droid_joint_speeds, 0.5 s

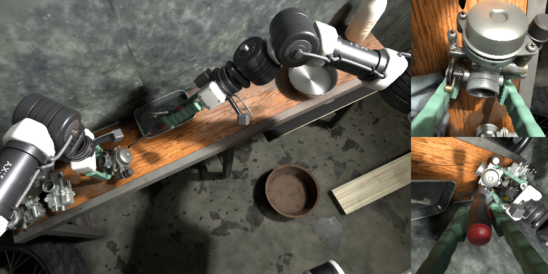R joints 122 19 -63 87 -60 0 115, 743 78 174, 15 78 -60, -62 55 56, 26. L joints 150 27 -119 74 -71 15 -146, 761 315 30, 1 3 -100, -98 22 0, 42. Torso joints 41. Camera 421 102 805, 35 -11 -93, -42 -91 -5

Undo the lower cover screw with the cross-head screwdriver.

[-0.13, -0.06, 0.23, -0.01, -0.17, -0.13, 1.08, 1.00, 0.00, 0.00, 0.00, 0.00, 0.00, 0.00, 0.00, 0.73, 0.000]
